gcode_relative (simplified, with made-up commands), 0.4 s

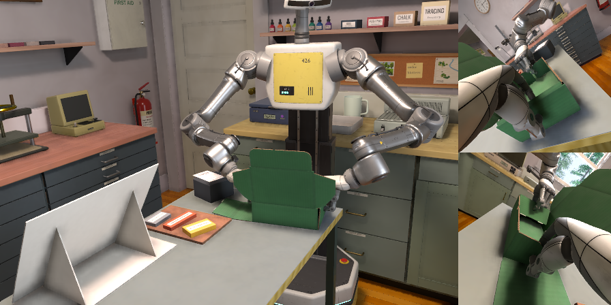R 585 -15 28, -2 30 -95, 26 92 28, 0, tips 19 45 121, 19 61 124, 7 49 67, -11 47 60. L 589 200 53, 0 -34 -94, -6 94 -34, 20, tips 15 -23 124, 18 -68 122, 7 -50 69, -11 -46 60. Base. Camera 1818 476 637, -86 -42 -30, -42 91 -5

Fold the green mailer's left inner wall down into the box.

T1 G91 G1 X-0.4 Y-0.3 Z0.3
T2 G91 G1 X-0.3 Y1.5 Z-8.6 A0.2 B-0.2 C0.0 S2.6
T2 M100 (thumb) -0.3 -1.3 -0.6
T2 M100 (index) 0.2 2.7 -1.3
T2 M100 (middle) 0.0 1.1 -1.0
